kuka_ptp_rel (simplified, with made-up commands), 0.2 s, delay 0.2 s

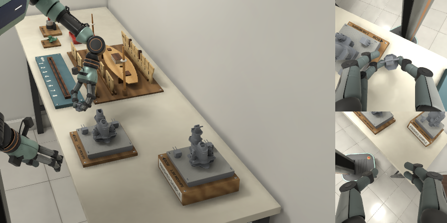R joints -37 41 129 60 -59 18, 299 -201 220, 25 55 -79, 97 -11 23, 57, tips 0 -38 145, 12 37 147, -12 37 147. L joints -41 46 98 82 -65 -42, 165 322 90, -12 -58 -81, -89 42 -16, 30, tips 0 20 146, 12 -33 147, -12 -21 148. Torso joints 917. Base. Camera 880 -1172 1041, -21 83 -52, 97 25 1

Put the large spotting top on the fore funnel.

R: PTP_REL {A1 -0.04, A2 0.04, A3 0.03, A4 0.00, A5 0.05, A6 0.02}
L: PTP_REL {A1 -4.30, A2 6.76, A3 7.64, A4 -1.71, A5 10.11, A6 15.57}
L: GRIP(15.9)
